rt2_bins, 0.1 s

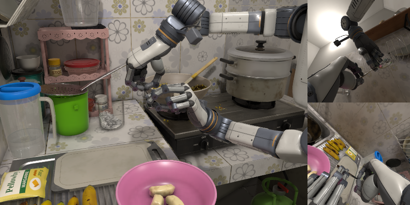R 522 -139 245, -2 -21 -98, 100 -8 0, 0, tips 18 36 106, 19 52 108, 6 44 70, -10 40 62, -21 39 56. L 515 -80 236, 100 -9 -3, -5 -25 -97, 3, tips 15 -37 125, 23 -55 125, 6 -55 125, -10 -43 56, -22 -41 51. Camera 686 485 455, -28 -89 -35, -96 30 0

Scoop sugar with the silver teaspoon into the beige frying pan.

0 128 128 128 128 128 128 255 128 128 128 128 128 128 128 128 127 128 128 127 128 128 128 128 128 128 128 128 128 196 128 130 128 128 126 128 128 125 128 128 129 129 128 128 129
